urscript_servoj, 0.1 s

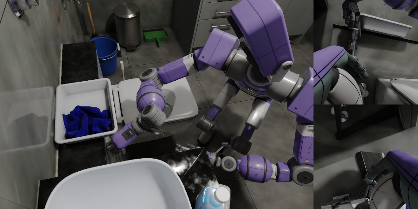R joints 87 46 -34 111 13 -98 27, 637 -341 648, 4 -49 -87, 98 -13 12, 30, tips 15 24 124, 21 68 125, 4 69 125, -12 69 121. L joints 71 32 -76 103 -34 6 111, 406 -135 487, -21 -82 -54, -73 50 -47, 58, tips 15 -10 125, 21 -84 125, 4 -84 126, -12 -84 122. Torso joints 102. Camera 871 -15 1466, -49 -31 -81, -58 82 4
servoj([1.5144, 0.8108, -0.5912, 1.9394, 0.2344, -1.7026, 0.4663]) # right
rq_move(176) # right
set_thumb([0.015, 0.024, 0.124]) # right
set_index([0.021, 0.068, 0.125]) # right
set_middle([0.004, 0.069, 0.125]) # right
set_ring([-0.012, 0.069, 0.121]) # right
servoj([1.2340, 0.5639, -1.3232, 1.7948, -0.5960, 0.1003, 1.9446]) # left
rq_move(100) # left
set_thumb([0.015, -0.010, 0.125]) # left
set_index([0.021, -0.084, 0.125]) # left
set_middle([0.004, -0.084, 0.126]) # left
set_ring([-0.012, -0.084, 0.122]) # left
set_torso([0.102])

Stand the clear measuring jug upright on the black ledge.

servoj([1.5172, 0.7650, -0.5865, 1.8819, 0.1845, -1.7513, 0.5430]) # right
rq_move(216) # right
set_thumb([0.018, 0.063, 0.108]) # right
set_index([0.020, 0.046, 0.118]) # right
set_middle([0.004, 0.057, 0.121]) # right
set_ring([-0.011, 0.064, 0.120]) # right
rq_move(99) # left
set_thumb([0.014, -0.010, 0.124]) # left
set_index([0.020, -0.083, 0.125]) # left
set_ring([-0.012, -0.083, 0.122]) # left
